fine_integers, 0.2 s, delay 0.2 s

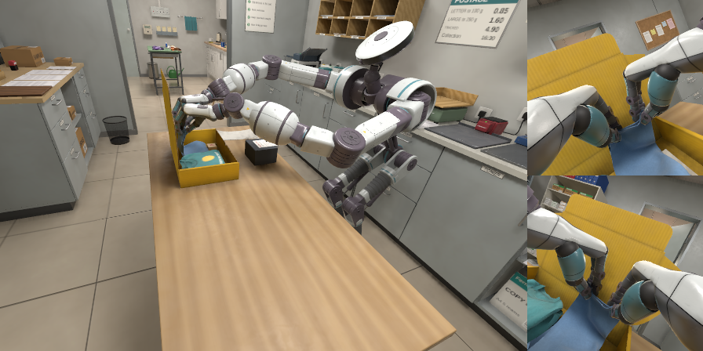R 1066 -136 130, 47 27 -84, 83 18 53, 0, tips 20 50 153, 31 64 155, 4 63 154. L 1070 -64 129, 47 -27 -84, -83 18 -52, 0, tips 19 -50 154, 30 -65 156, 5 -65 154. Base. Camera 1178 958 525, -37 -77 -52, -92 40 7
106618,-13578,12959,17223,22336,7775,0,1952,5032,15339,3130,6361,15530,373,6319,15417,106972,-6377,12913,-17221,22387,-7700,0,1929,-5038,15390,3017,-6521,15569,463,-6468,15426,0,0,0

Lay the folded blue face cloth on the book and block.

102847,-12961,11319,17478,22588,7366,0,2607,8975,13426,2781,3585,14189,660,5065,14726,103087,-5588,11158,-17461,22611,-7353,50,2617,-9143,13416,2819,-3613,14165,652,-5244,14788,-13,1,-1
